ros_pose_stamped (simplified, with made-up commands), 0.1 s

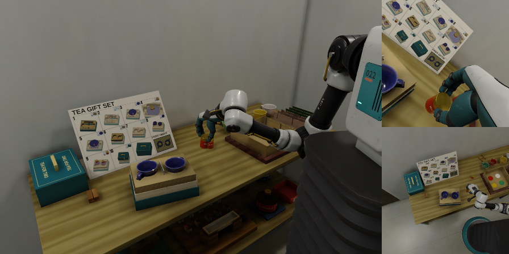R 390 -393 195, 10 -16 -98, 52 -83 19, 30, tips 16 23 124, 24 67 125, 6 68 125, -10 43 56, -22 42 51. Base. Camera 502 514 673, -6 -90 -43, -100 8 -3
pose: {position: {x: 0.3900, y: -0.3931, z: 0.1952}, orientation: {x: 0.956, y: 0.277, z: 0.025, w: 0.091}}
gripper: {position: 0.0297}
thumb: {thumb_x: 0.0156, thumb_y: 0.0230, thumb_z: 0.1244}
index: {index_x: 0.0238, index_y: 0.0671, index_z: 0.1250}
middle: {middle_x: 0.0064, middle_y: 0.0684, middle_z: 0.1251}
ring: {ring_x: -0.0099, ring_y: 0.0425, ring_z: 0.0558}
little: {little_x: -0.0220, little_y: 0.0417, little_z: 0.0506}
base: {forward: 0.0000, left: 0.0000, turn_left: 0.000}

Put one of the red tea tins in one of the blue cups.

pose: {position: {x: 0.4413, y: -0.3686, z: 0.1937}, orientation: {x: 0.935, y: 0.347, z: 0.025, w: 0.065}}
gripper: {position: 0.0152}
thumb: {thumb_x: 0.0162, thumb_y: 0.0329, thumb_z: 0.1224}
index: {index_x: 0.0236, index_y: 0.0636, index_z: 0.1242}
middle: {middle_x: 0.0063, middle_y: 0.0625, middle_z: 0.1232}
ring: {ring_x: -0.0100, ring_y: 0.0424, ring_z: 0.0560}
little: {little_x: -0.0216, little_y: 0.0417, little_z: 0.0505}
base: {forward: 0.0001, left: -0.0001, turn_left: 0.000}
